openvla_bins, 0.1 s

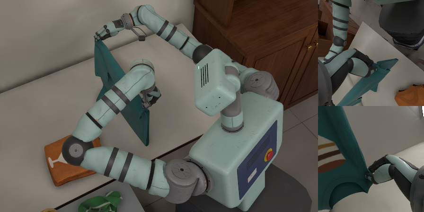R -236 -264 1503, -76 46 46, -50 3 -86, 1, tips 15 36 103, 18 50 105, 8 48 105. L -50 -3 1312, -45 56 70, -75 19 -63, 0, tips 16 -37 103, 18 -49 106, 6 -45 104. Base. Camera 1331, 1 -60 -80

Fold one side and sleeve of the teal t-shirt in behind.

138 131 141 128 131 127 0 128 128 128 128 128 128 128 128 128 137 131 141 124 126 128 2 128 128 128 128 128 128 128 128 128 128 128 128
